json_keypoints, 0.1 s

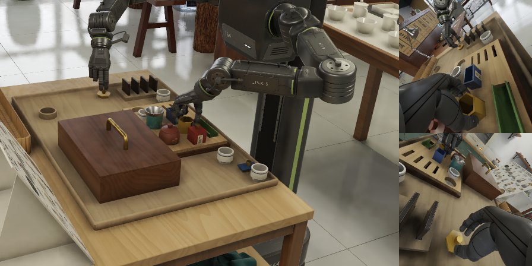R 538 -123 846, 0 0 -100, 43 90 0, 24, tips 12 21 105, 20 58 106, 5 58 105, -8 34 56, -18 33 50. L 428 218 859, 3 1 -100, -50 87 -1, 35, tips 12 -15 104, 20 -63 105, 5 -63 105, -9 -36 47, -18 -35 43. Base. Camera 1219 1521 1614, -48 -75 -46, -86 50 9
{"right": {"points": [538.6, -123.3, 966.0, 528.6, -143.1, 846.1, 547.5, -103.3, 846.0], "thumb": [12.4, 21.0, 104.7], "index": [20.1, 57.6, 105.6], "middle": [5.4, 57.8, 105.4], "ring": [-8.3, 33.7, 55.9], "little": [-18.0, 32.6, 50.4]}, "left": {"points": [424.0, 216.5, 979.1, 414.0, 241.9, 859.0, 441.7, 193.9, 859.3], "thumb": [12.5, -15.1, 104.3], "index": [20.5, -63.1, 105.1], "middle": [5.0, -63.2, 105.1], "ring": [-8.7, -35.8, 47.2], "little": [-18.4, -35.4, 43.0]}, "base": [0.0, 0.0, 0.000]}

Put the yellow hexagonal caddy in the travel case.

{"right": {"points": [538.0, -123.3, 954.5, 528.5, -142.4, 834.5, 546.7, -104.1, 834.5], "thumb": [12.5, 23.1, 104.7], "index": [20.1, 55.6, 105.6], "middle": [5.4, 56.3, 105.4], "ring": [-8.4, 33.8, 56.2], "little": [-17.8, 32.7, 50.6]}, "left": {"points": [424.9, 216.8, 975.5, 418.2, 236.3, 855.4, 439.2, 200.0, 855.6], "thumb": [12.5, -16.6, 103.8], "middle": [5.1, -62.7, 105.1], "ring": [-9.0, -35.2, 46.9], "little": [-18.1, -35.5, 43.0]}, "base": [0.0, 0.2, 0.000]}
